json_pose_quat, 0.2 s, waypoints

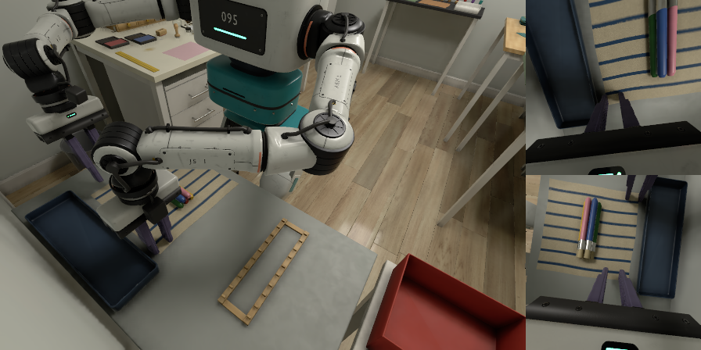R 509 -95 57, 0 26 -96, 100 -2 -1, 26. L 543 129 13, 0 0 -100, -100 1 0, 26. Base. Camera 671 448 523, -60 -37 -71, -57 82 6
{"right": {"position": [0.509, -0.095, 0.057], "rotation": [0.096, -0.707, -0.695, -0.092], "gripper": 0.026}, "left": {"position": [0.543, 0.129, 0.013], "rotation": [0.002, 0.702, -0.712, 0.001], "gripper": 0.026}, "base": [0.000, 0.000, 0.000]}

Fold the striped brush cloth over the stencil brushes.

{"right": {"position": [0.532, -0.099, 0.050], "rotation": [0.018, -0.713, -0.701, -0.017]}, "left": {"position": [0.543, 0.130, 0.012]}}
